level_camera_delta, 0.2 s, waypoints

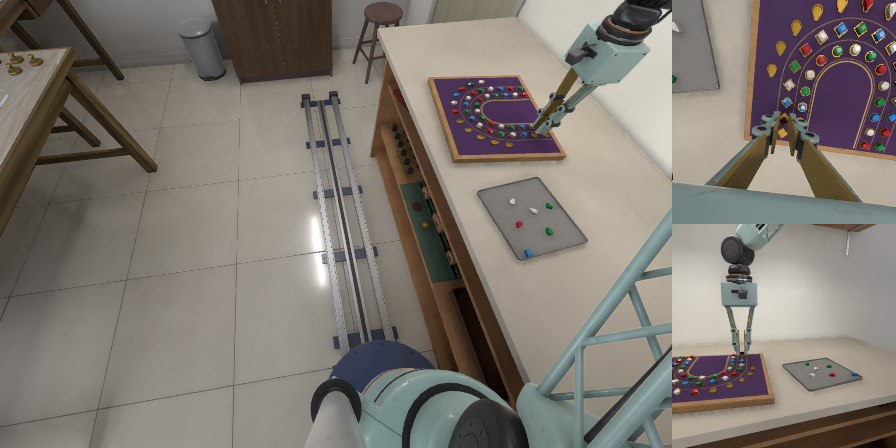R 622 557 639, 0 100 -1, -4 1 100, 15. Base. Camera 625, 0 88 47, 100 0 0

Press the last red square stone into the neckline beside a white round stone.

R500504501501500500485 B500500500
